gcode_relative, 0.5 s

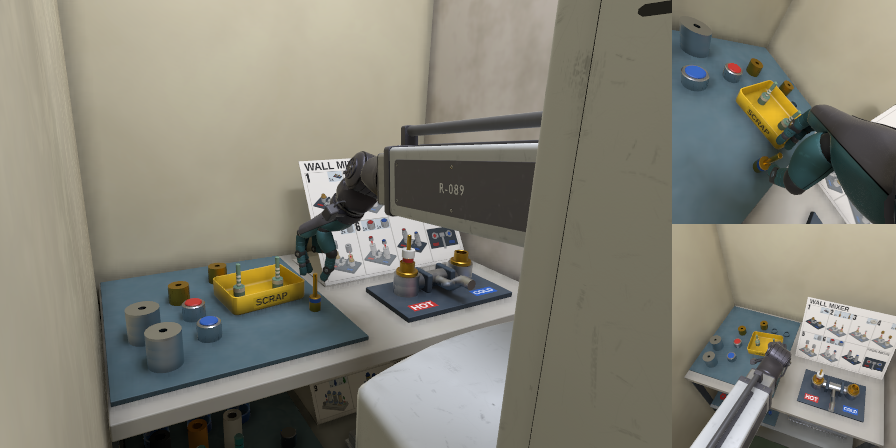R 638 45 93, 0 1 -100, 90 44 0, 31, tips 15 24 122, 24 70 123, 6 71 122, -9 32 78, -18 32 70. Base. Camera -147 353 433, 88 -39 -28, -40 -92 2

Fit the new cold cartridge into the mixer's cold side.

G91 G1 X0.3 Y-0.2 Z-42.8 A0.0 B0.0 C0.0 S23.4
M100 (thumb) -0.1 4.3 -0.1
M100 (index) 0.0 -3.9 -0.2
M100 (middle) 0.0 -4.1 1.0
